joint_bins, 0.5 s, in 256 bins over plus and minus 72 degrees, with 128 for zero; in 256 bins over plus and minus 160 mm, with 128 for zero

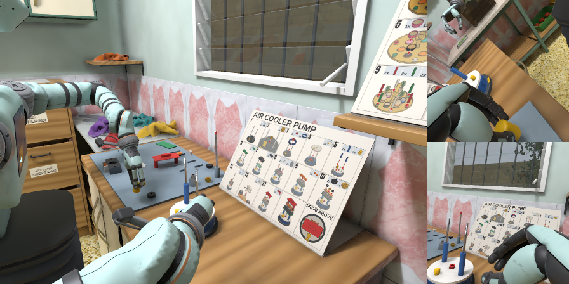R joints -19 64 26 116 141 -54 -3, 379 -345 163, 13 74 -66, 90 19 39, 12, tips 13 27 104, 18 52 106, 4 52 105. L joints 81 57 -82 127 85 -49 25, 358 33 71, 0 1 -100, -17 98 1, 14, tips 13 -25 104, 18 -51 105, 4 -53 106. Torso joints 247. Base. Camera 203 -765 464, 45 83 -32, 88 -48 -1

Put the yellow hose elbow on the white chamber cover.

128 128 128 128 128 128 128 38 128 128 128 128 128 128 128 128 128 124 128 132 132 104 112 182 0 128 128 128 128 128 128 128 128 128 128 128 128 128
